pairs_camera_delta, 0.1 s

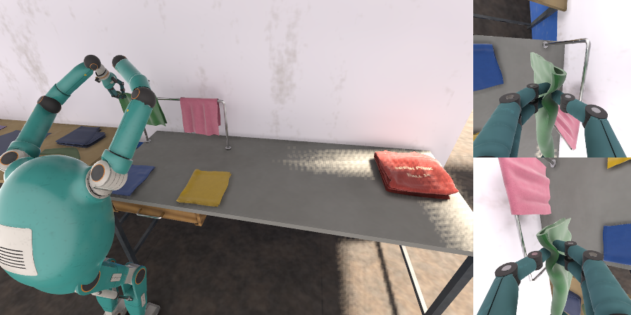R -480 -336 1343, 21 41 89, -23 90 -36, 2, tips 0 -10 143, 12 9 147, -12 8 146. L -640 -356 1393, 21 42 88, 23 -90 37, 1, tips 0 8 143, 12 -10 146, -12 -10 146. Base. Camera 1683, -6 -83 -55

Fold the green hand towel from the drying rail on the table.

R: position x=-3 y=+21 z=-16 rotation rx=-4.1 ry=+2.8 rz=+3.4 grip=-2 thumb thumb_x=+0 thumb_y=+7 thumb_z=-3 index index_x=+0 index_y=-9 index_z=-4 middle middle_x=+0 middle_y=-8 middle_z=-3 | L: position x=+2 y=+15 z=-7 rotation rx=-4.1 ry=+2.8 rz=+3.4 grip=-1 thumb thumb_x=+0 thumb_y=-6 thumb_z=-3 index index_x=+0 index_y=+8 index_z=-3 middle middle_x=+0 middle_y=+9 middle_z=-4
